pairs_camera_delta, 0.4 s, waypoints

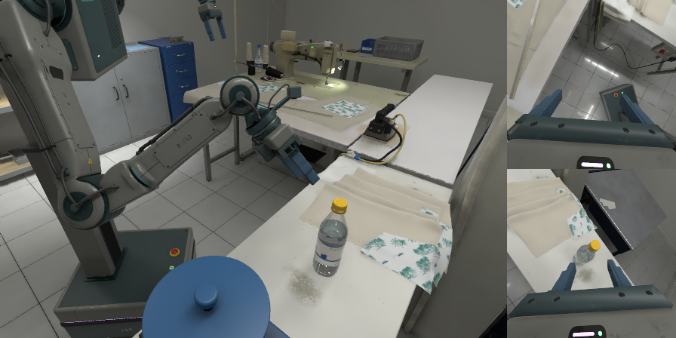R 107 12 572, 64 72 27, 25 14 -96, 60. L -148 -553 1148, 27 88 39, -30 47 -83, 110. Camera 594, 1 -84 -55

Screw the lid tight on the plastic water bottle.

done
